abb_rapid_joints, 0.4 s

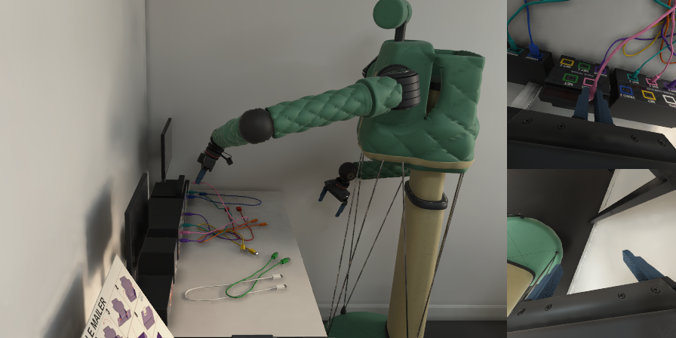R joints -48 9 -12 136 -17 -70 150, 246 -225 -5, 33 -15 -93, 68 -65 34, 110. L joints 78 29 -104 97 49 -70 90, 829 57 179, 43 7 -90, -17 99 0, 11. Torso joints 870. Base. Camera 413 2043 889, 9 -95 -31, -99 -11 4
T_ROB_R: MoveAbsJ [-48.3,9.3,-11.7,135.5,-16.9,-70.3,150.4], vmax, fine, tool0;
T_ROB_R: g_MoveTo 110.0;
T_ROB_L: MoveAbsJ [78.3,29.4,-104.0,97.1,49.1,-69.7,90.2], vmax, fine, tool0;
T_ROB_L: g_MoveTo 10.9;
Set_torso [870.0];
Set_base [0.0,0.0,0.0];

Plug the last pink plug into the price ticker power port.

T_ROB_L: MoveAbsJ [75.8,28.2,-105.2,93.6,47.0,-66.6,89.8], vmax, fine, tool0;
T_ROB_L: g_MoveTo 0.0;
